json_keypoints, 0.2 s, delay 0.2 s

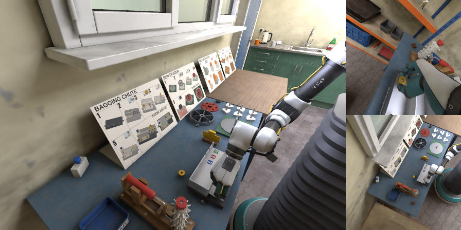R 428 -313 48, 0 1 -100, 99 12 0, 19, tips 16 33 123, 24 66 125, 6 67 125, -10 41 57, -21 40 52. Base. Camera 798 -218 586, -59 -59 -55, -73 69 4
{"arm": {"points": [428.5, -313.7, 168.4, 408.9, -315.4, 48.4, 447.5, -310.6, 48.3], "thumb": [16.1, 32.5, 123.3], "index": [24.3, 66.3, 125.1], "middle": [6.3, 66.6, 124.6], "ring": [-9.7, 40.9, 57.4], "little": [-21.4, 40.2, 52.1]}, "base": [0.0, 0.0, 0.000]}

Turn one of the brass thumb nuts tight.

{"arm": {"points": [429.7, -311.8, 169.8, 417.9, -308.3, 49.8, 441.0, -317.3, 49.8], "thumb": [16.3, 49.9, 116.8], "index": [22.2, 57.4, 122.1], "middle": [6.0, 58.3, 121.3], "ring": [-10.6, 43.0, 55.9], "little": [-21.4, 41.2, 51.2]}, "base": [-0.1, 0.0, 0.000]}
